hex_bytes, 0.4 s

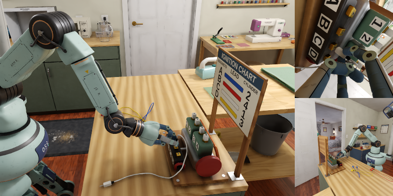R 102 556 634, 88 47 10, 47 -88 3, 18, tips 0 28 103, 11 -1 144, -11 0 144. Base. Camera 1514, 0 50 87, 100 1 0

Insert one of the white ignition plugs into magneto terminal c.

7F077E8388088DB789DB0800800800800800800800800800800800800
